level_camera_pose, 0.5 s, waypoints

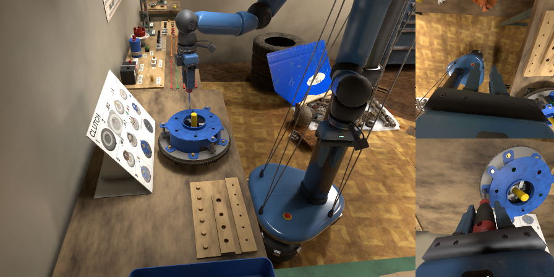R -66 500 965, 0 100 0, 36 0 -93, 42. L 347 540 577, -1 100 -2, -100 -1 4, 24. Base. Camera 742, 1 63 78, 100 -1 0
R483625491500600500536500407042 L587635394499600498400499504024 B500500500

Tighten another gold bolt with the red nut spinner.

R484625491500600500600500498042 L587635394498600498400498505024
